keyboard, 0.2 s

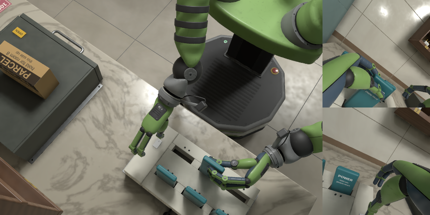R -25 886 246, -15 95 -28, -69 -30 -66, 72, tips 15 -5 144, 23 82 144, 6 83 144. L 149 864 177, -95 25 19, 23 13 96, 14, tips 15 -25 147, 25 -54 144, 5 -54 145. Camera 1024, 0 93 38, 100 -1 0

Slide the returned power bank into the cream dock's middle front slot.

R> f1 q1 j1 x2 thumb 0 3 1 index 0 -3 0 middle 0 -2 0 L> f3 x14
